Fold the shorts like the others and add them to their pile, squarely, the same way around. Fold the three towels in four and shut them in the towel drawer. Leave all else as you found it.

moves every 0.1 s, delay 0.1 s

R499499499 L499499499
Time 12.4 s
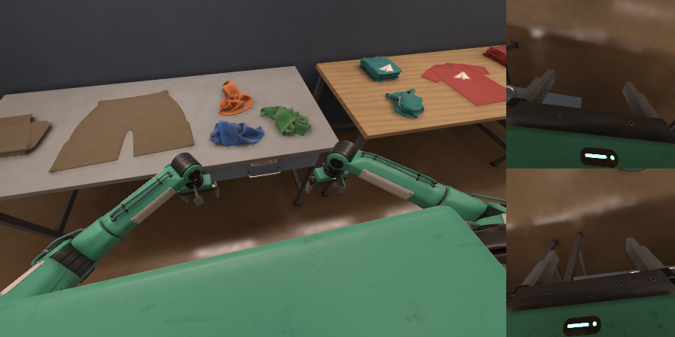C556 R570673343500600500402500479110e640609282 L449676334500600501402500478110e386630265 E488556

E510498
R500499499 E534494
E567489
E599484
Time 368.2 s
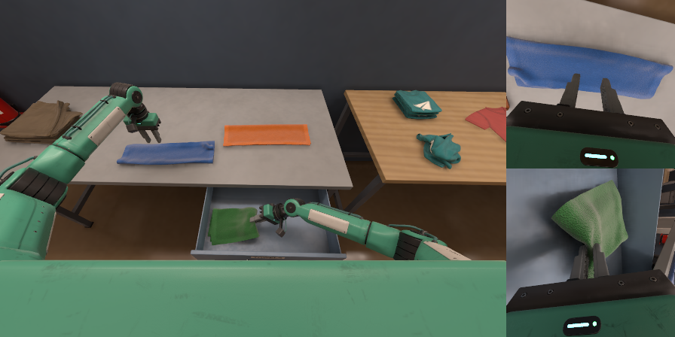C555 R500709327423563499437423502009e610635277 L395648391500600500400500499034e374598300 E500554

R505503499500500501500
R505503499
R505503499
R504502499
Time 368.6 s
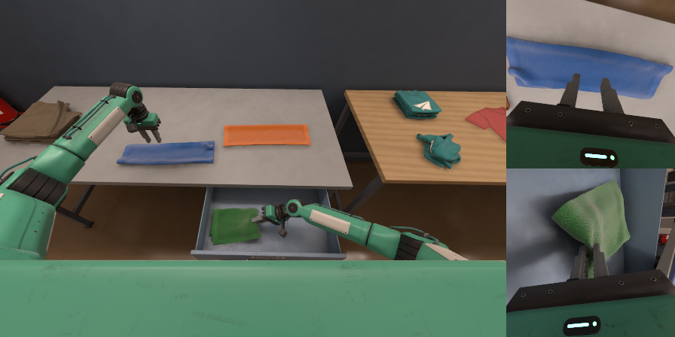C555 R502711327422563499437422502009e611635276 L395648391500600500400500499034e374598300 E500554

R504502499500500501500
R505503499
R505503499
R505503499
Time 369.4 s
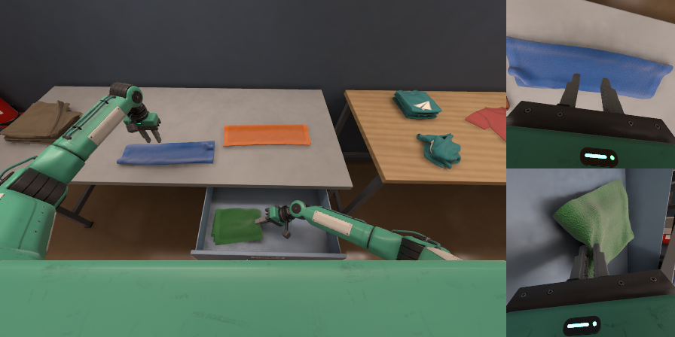C555 R505714327421562499438421502009e611636274 L395648391500600500400500499034e374598300 E500554

R504501499
R502500499
hold
hold
R500501500500500501521
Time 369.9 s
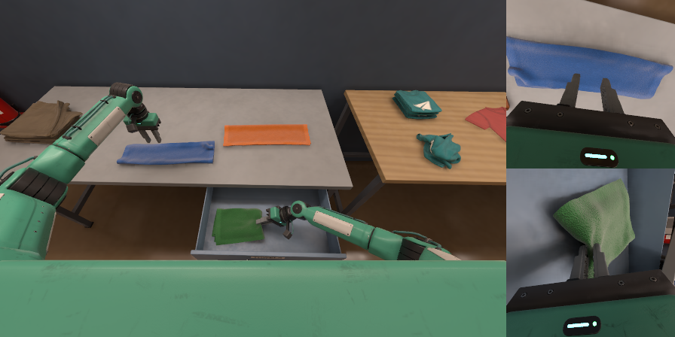C555 R506714327421562499438421502009e611636273 L395648391500600500400500499034e374598300 E500554

R500502500
hold
hold
hold
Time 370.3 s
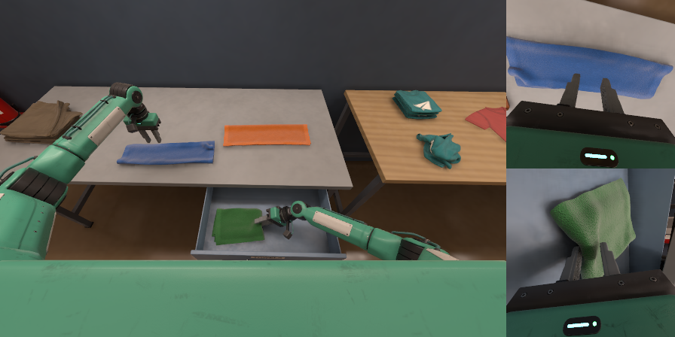C555 R506715327421561499439421502030e610637273 L395648391500600500400500499034e374598300 E500554

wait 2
R515496499501500499500e511493500
R530493498e522488496
R536487499501501497500
R531481499500501495500
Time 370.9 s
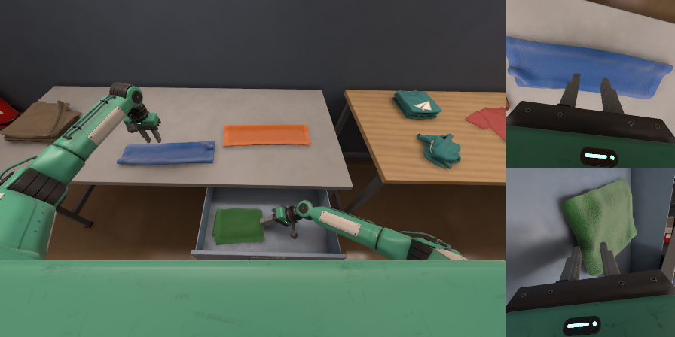C555 R514713327422562499438422502030e615634272 L395648391500600500400500499034e374598300 E500554

R522474500501500493500
R513471500501500492500
R507468502502501490500
R505467503503501488500
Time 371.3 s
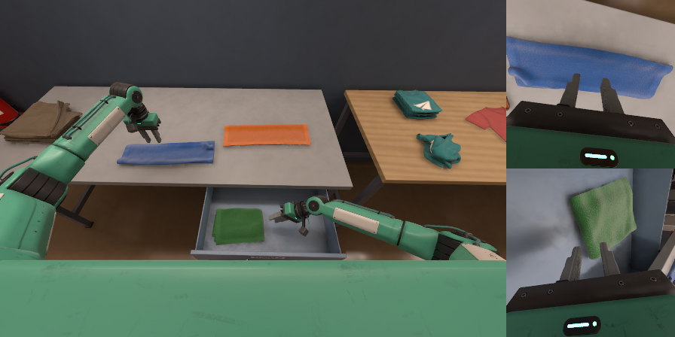C555 R522702327429571501429429501030e626625273 L395648391500600500400500499034e374598300 E500554

R505465505504502488500
R504463505504502488500
R503463507503501488500
R503464508503501487500
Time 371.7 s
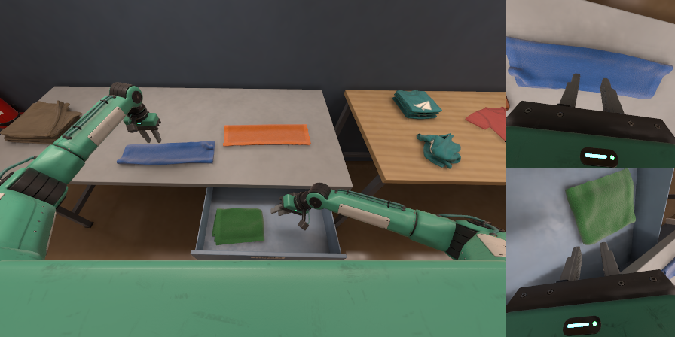C555 R524685330445583508417445500030e632616279 L395648392500600500400500499034e374598300 E500554

R504466509504502487500
R503468509504502488500
R503471510503501489500e494490520
R502473512503501490500e492490521
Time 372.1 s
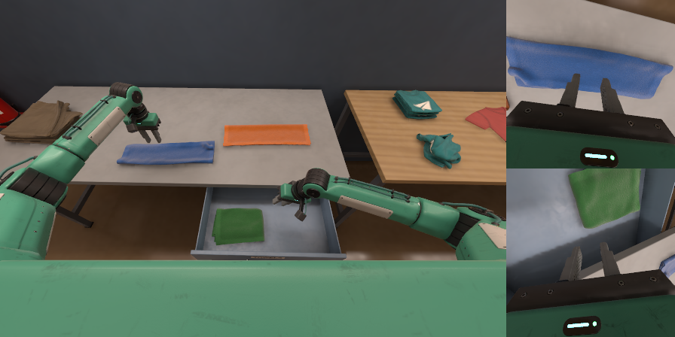C555 R526673334459590513409459499030e631613284 L395648391500600500400500499034e374598300 E500554

R501475516504501492500e491491521
R500476520504501493500
R499476525504501493500
R498476529504501493500
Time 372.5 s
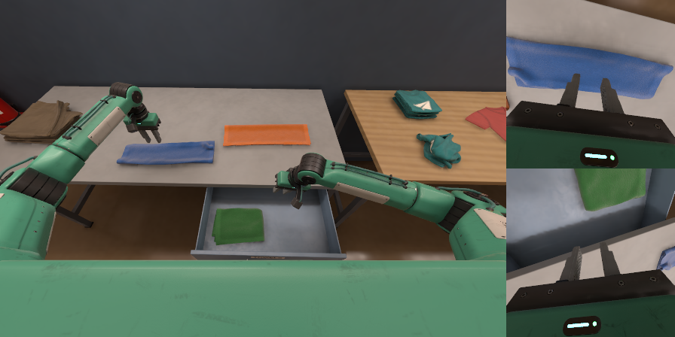C555 R526662342471594519404470499030e628609292 L395648391500600500400500499034e374598300 E500554

R498478532504501493500
R497479534504501494500
R497481535504501494500
R498484536504501493500
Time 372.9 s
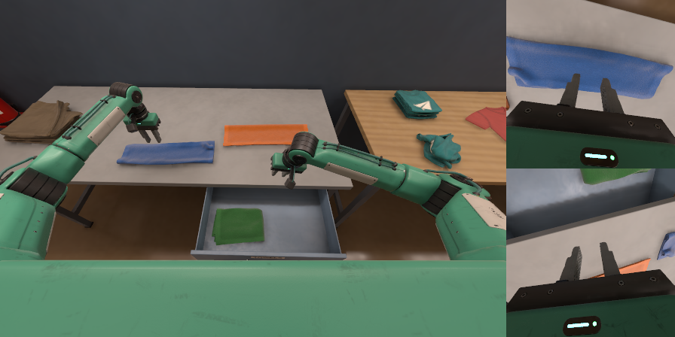C555 R525653356480595525402480499030e621605302 L395648391500600500400500499034e374598300 E500554

R498487537504501493500e479488523
R497490536504500494500e479488522
R497494534504500495500
R497497533503501495500
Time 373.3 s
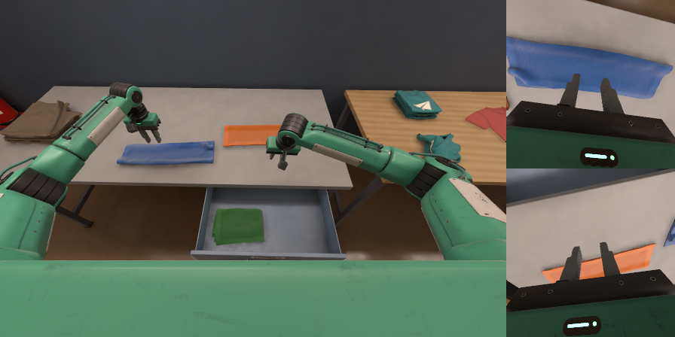C555 R523648372490595530401489499030e613600312 L395648391500600500400500499034e374598300 E500554

R497498533502501496500
R497499533502500497500
R497499533502500498500
R496499533502500498500
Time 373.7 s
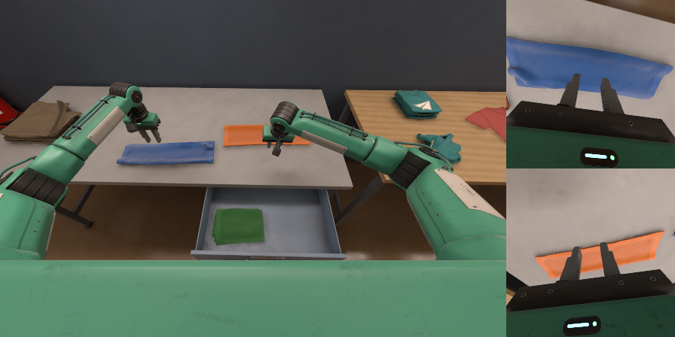C555 R522648387495595532400495499030e604598318 L395648391500600500400500499034e374598300 E500554

R496498534503500498500e476491514
R496499534503500497500
R496499535502500497500
R496499533502500498500
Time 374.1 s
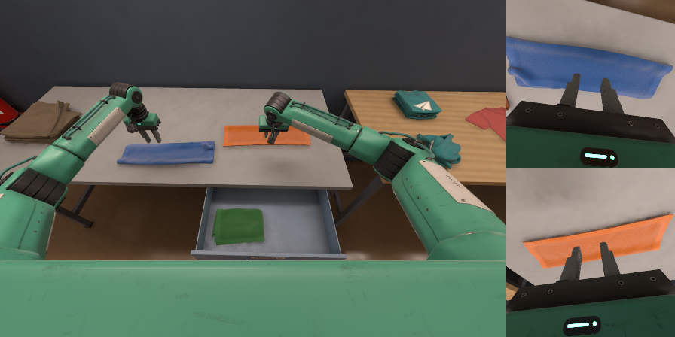C555 R519648404499594535400500499030e591595324 L395648391500600500400500499034e374598300 E500554

R497498520
R500498506
hold
hold
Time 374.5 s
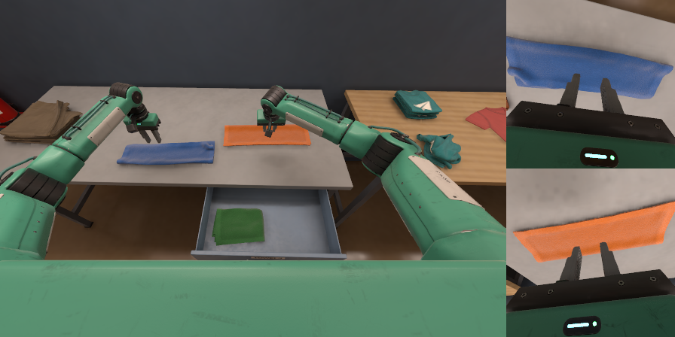C555 R519648409500593536400500499030e587594326 L395648391500600500400500499034e374598300 E500554

R500499499
hold
Re497500502 L501498499e503503504
R501498499e499502503 Le502505504
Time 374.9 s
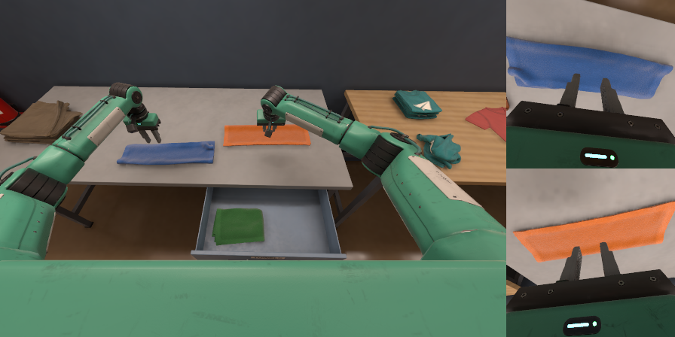C555 R518648409500593536400500499030e587594326 L395648391500600500400500499034e374598300 E500554

Re499505503 Le501506504
Re499507502 Le501507504
Re499508503 Le502509505
Re499509503 Le502511505
